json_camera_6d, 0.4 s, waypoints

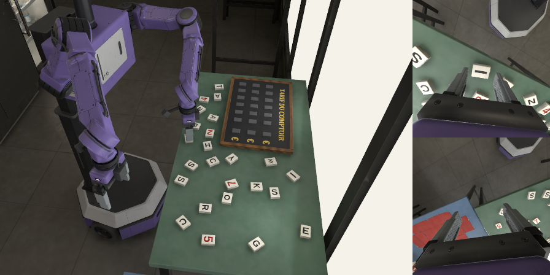R -258 148 997, -1 70 72, 35 -67 66, 94. L -74 -22 1463, -1 70 72, -15 -71 69, 58. Base. Camera 1896, 1 -70 -72
{"right": {"position": [-0.258, 0.148, 0.997], "rotation": [-0.938, -0.251, 0.237, 0.346, -0.672, 0.655], "gripper": 0.094}, "left": {"position": [-0.074, -0.022, 1.463], "rotation": [-0.988, 0.104, -0.113, -0.153, -0.708, 0.689], "gripper": 0.058}, "base": [0.000, 0.000, 0.000]}

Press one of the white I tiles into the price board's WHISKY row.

{"right": {"position": [-0.258, 0.148, 0.997], "rotation": [-0.938, -0.251, 0.238, 0.346, -0.671, 0.656], "gripper": 0.094}, "left": {"position": [-0.074, -0.004, 1.479], "rotation": [-0.987, 0.116, -0.113, -0.162, -0.707, 0.689], "gripper": 0.058}, "base": [0.000, 0.000, 0.000]}
